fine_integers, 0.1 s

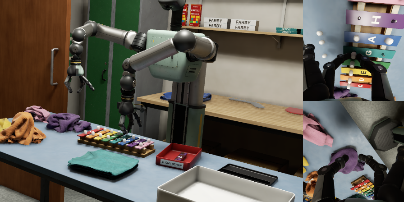R 448 -382 985, 0 0 -100, -90 43 0, 24, tips 0 -22 145, 23 102 129, 0 20 147, -23 102 129. L 501 112 878, -5 -1 -100, 97 25 -5, 11, tips 0 15 145, 23 -95 135, 0 -14 147, -23 -95 135. Base. Camera 1764 1395 1380, -73 -66 -19, -68 73 8
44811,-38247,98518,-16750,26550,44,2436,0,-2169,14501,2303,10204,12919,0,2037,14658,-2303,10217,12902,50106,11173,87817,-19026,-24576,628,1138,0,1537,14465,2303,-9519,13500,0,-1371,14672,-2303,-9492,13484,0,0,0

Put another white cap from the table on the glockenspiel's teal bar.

44794,-38269,98514,-16750,26549,47,2444,0,-2234,14461,2303,10196,12914,0,2132,14712,-2303,10224,12893,50175,11172,86945,-19049,-24572,607,0,0,1407,14476,2303,-9488,13522,0,-1062,14517,-2303,-9497,13478,-1,-4,-4
